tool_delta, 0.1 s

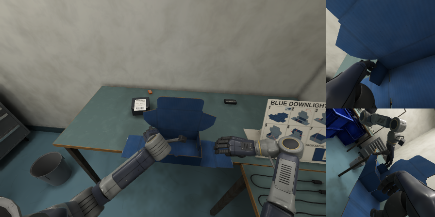R 274 564 332, -32 87 37, -93 -37 5, 45, tips 15 17 124, 21 77 125, 4 76 125, -13 77 122, -28 79 109. L -35 580 385, -2 99 10, 25 11 -96, 96, tips 15 30 111, 21 -123 113, 3 -125 113, -13 -117 116, -28 -115 95. Base. Camera 645, 0 66 75, 100 0 0

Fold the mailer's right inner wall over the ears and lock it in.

R519467496482520511500t500500500i500500500m500500500r500500500l500500500 L500501508497499500500t501497502i500504502m501504502r500500500l500500500 B500500500
